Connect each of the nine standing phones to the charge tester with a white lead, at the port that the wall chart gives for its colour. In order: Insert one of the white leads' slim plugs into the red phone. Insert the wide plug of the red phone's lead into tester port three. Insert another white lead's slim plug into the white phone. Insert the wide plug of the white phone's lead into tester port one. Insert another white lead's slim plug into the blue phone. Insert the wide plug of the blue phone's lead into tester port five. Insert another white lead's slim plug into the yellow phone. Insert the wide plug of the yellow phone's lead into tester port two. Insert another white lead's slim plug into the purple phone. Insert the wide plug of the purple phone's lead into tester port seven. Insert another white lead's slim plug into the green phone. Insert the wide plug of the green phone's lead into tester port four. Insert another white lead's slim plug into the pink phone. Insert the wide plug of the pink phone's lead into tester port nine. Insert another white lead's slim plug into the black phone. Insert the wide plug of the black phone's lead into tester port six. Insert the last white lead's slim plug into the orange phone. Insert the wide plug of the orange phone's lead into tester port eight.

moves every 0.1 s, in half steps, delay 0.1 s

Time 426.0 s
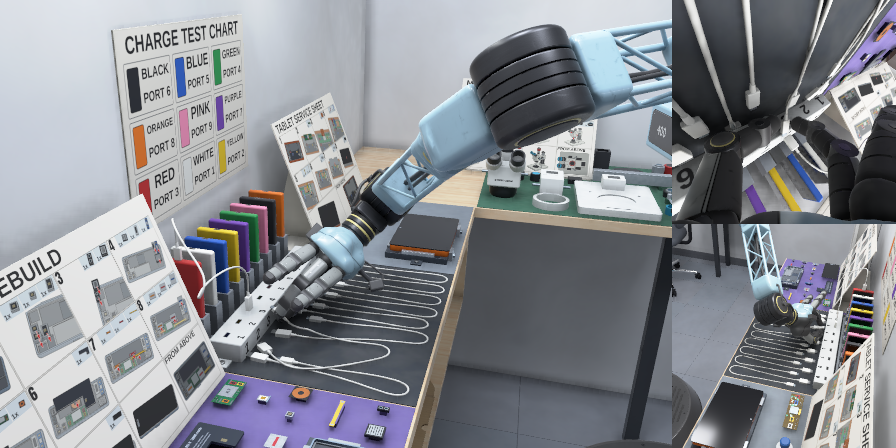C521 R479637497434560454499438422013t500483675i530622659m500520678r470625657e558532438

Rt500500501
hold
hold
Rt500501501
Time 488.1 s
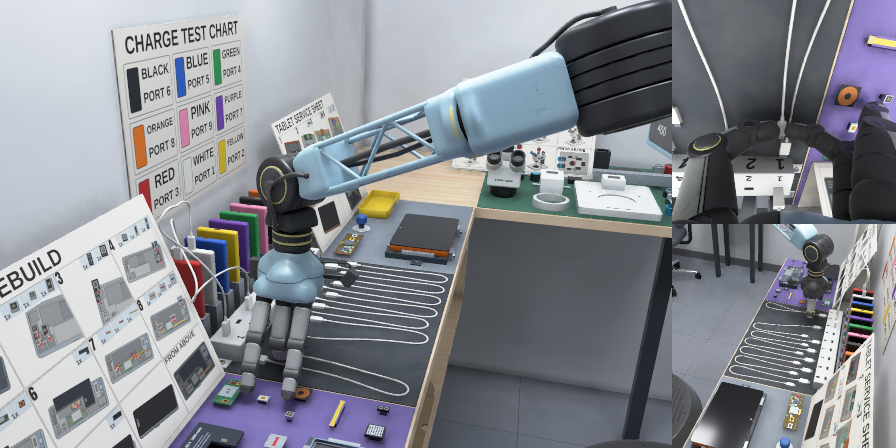C521 R483640467496600492480491402005t500483658i530609670m500511660r470606670e574523416

R500482500t500506497i500501500r500493504
R500490500
Ri500502498r500495502
Ri500499500
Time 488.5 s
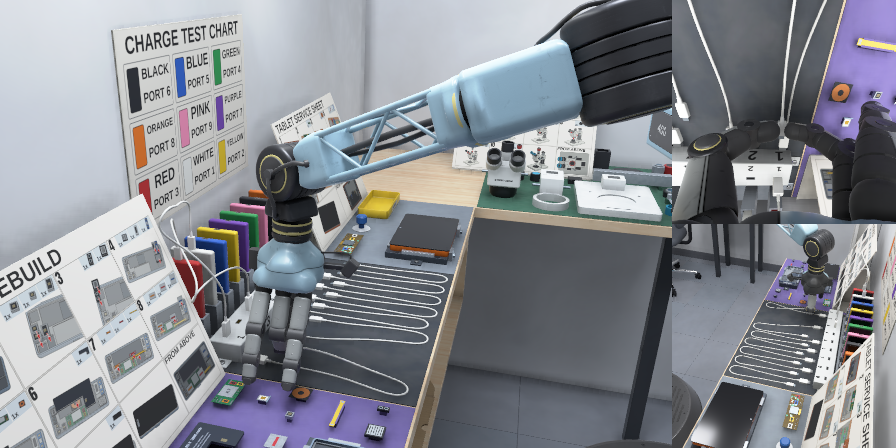C521 R483636467496600492480491402004t500483658i530607671m500511660r470598675e575521415

Ri500496502
Ri500493504
hold
Ri500494503
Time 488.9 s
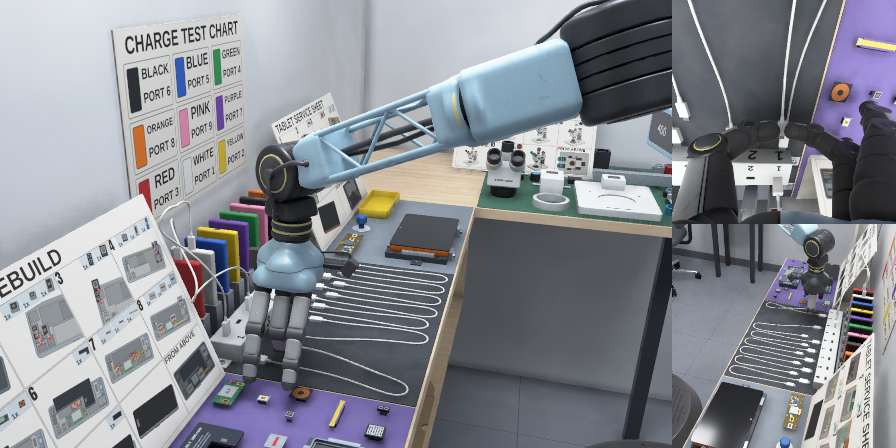C521 R483636467496600492480491402004t500483658i530603673m500511660r470595676e575521415

hold
R501494511498502505500
R501482527498504517500i500497501
R504478544499506523500e515480487
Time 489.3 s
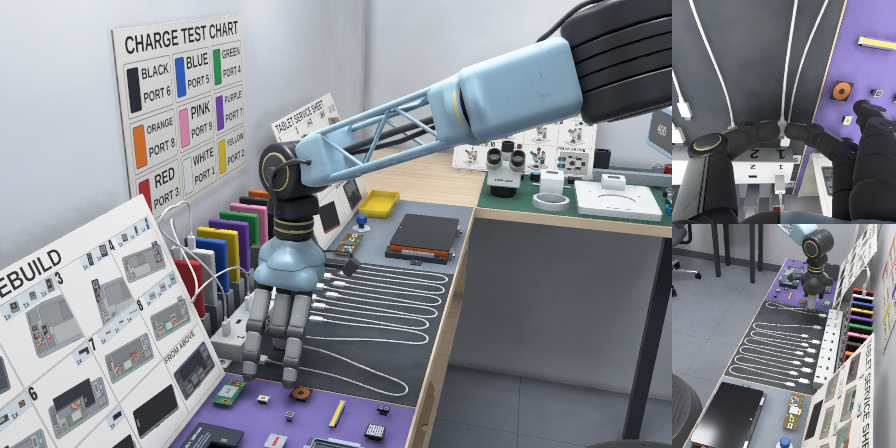C521 R483636468493599491479490403004t500483658i530598675m500511660r470595676e575520415

R503482554500506521500i500497501e509490492
R501490559501506518500
R499494560500504516500
R499498560500504516500
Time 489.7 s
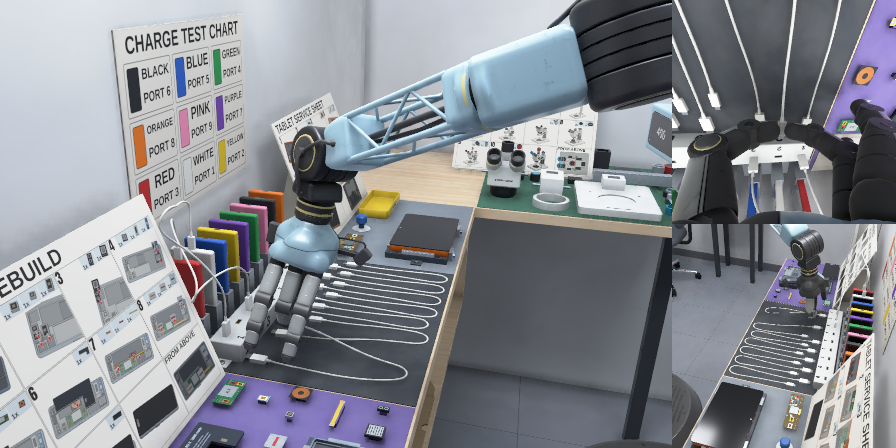C521 R483632480478597492477487404004t500483658i530595676m500511660r470595676e576517414

R497500559500504516500
R494502559500504516500e486510515
R492504559500506516500e484518516
R488508555501506518500e484524516
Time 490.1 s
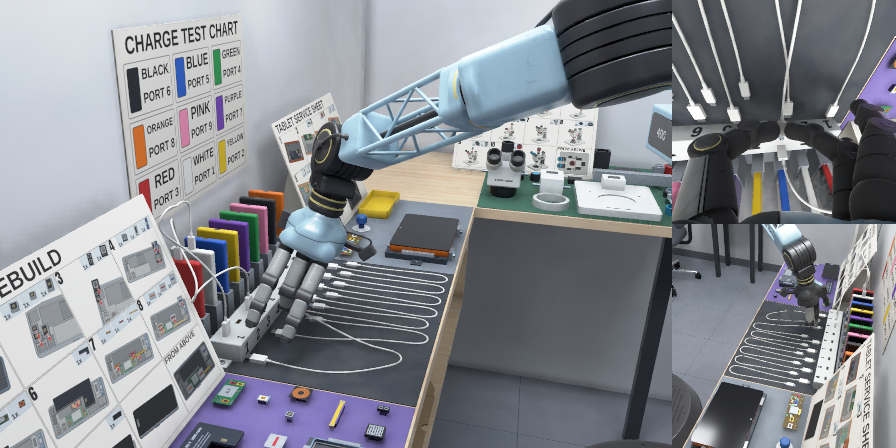C521 R482632492466594492476483404004t500483658i530595676m500511660r470595676e573517418

R479512549499506523500
R481512531500506521500
R490508506
R496506484
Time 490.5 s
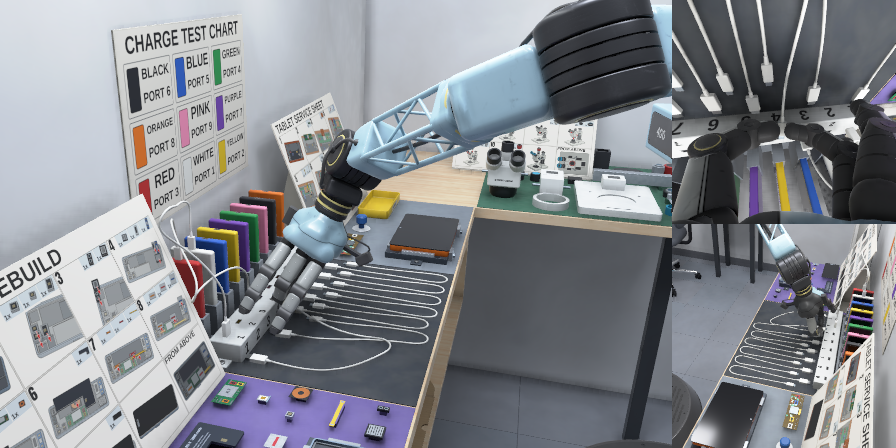C521 R478634501454589494474480406004t500483658i530595676m500511660r470595676e570522421

R497506479
R495506475
R493504467
R494502469e513504486
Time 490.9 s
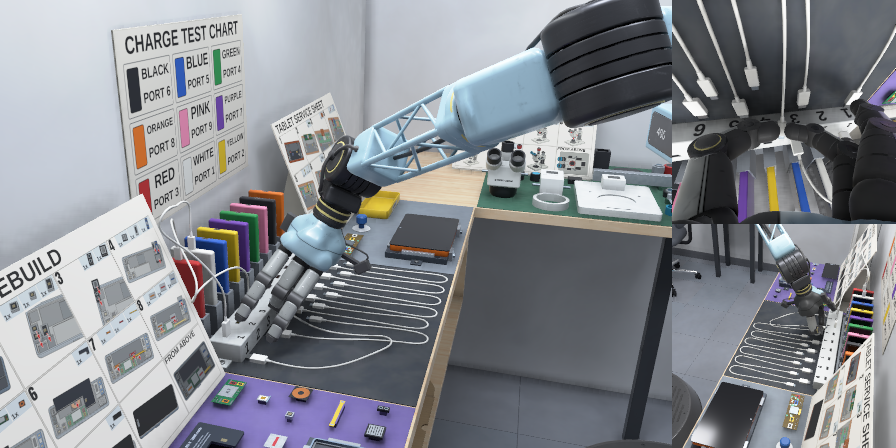C521 R477636496454588494474480406004t500483658i530595676m500511660r470595676e572522419

hold
hold
hold
hold
